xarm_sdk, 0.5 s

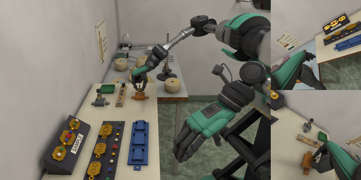R 463 -398 877, -1 0 -100, 84 -55 -1, 7, tips 15 31 125, 15 62 126, 7 44 67, -10 41 60, -21 40 54. L 457 180 993, 0 0 -100, -100 0 0, 96, tips 15 12 123, 21 -106 124, 4 -106 125, -12 -107 122, -28 -104 102. Base. Camera 696 551 1388, -19 -86 -47, -97 24 -5
right.set_servo_cartesian([463.4, -398.5, 877.3, -179.6, 0.3, 56.9])
right.set_gripper_position(60)
right.move_thumb(15.2, 31.2, 124.5)
right.move_index(15.2, 62.3, 125.9)
right.move_middle(6.7, 43.7, 66.9)
right.move_ring(-9.7, 40.6, 59.7)
right.move_little(-21.2, 40.4, 54.3)
left.set_servo_cartesian([457.0, 180.2, 992.5, -180.0, 0.0, -90.0])
left.set_gripper_position(850)
left.move_thumb(15.1, 12.0, 123.1)
left.move_index(21.1, -105.7, 124.2)
left.move_middle(4.0, -106.2, 125.3)
left.move_ring(-12.5, -106.9, 121.5)
left.move_little(-28.1, -104.4, 102.2)
base.move(0.0, 0.0, 0.0)

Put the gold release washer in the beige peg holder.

right.set_servo_cartesian([463.7, -398.5, 917.9, -179.6, 0.3, 56.8])
right.set_gripper_position(0)
right.move_thumb(15.3, 37.4, 123.0)
right.move_index(16.2, 54.5, 123.9)
right.move_middle(6.6, 43.6, 66.5)
right.move_ring(-9.8, 41.2, 58.9)
right.move_little(-21.2, 40.5, 53.2)
left.set_servo_cartesian([457.1, 180.1, 992.5, -180.0, 0.0, -90.0])
base.move(0.0, -0.1, 0.0)
